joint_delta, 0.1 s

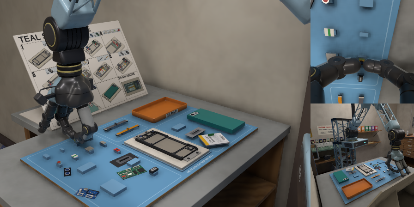R joints 17 43 -7 98 8 39 -7, 704 -253 891, 0 1 -100, 94 -35 0, 3, tips 0 -15 158, 30 114 166, 0 11 160, -30 114 166. Torso joints 527. Camera 226 430 1308, 33 -87 -37, -94 -35 0

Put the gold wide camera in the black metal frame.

R505480498512498508494497t500502499i500503498m500497498r500503498
